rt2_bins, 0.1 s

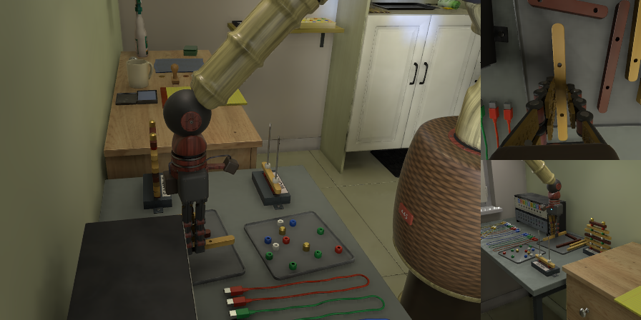R 721 93 838, 0 0 -100, 20 -98 0, 15. Base. Camera 735 781 1384, -14 -88 -46, -99 14 3

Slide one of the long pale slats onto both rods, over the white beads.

0 126 125 144 128 128 140 255 128 128 128
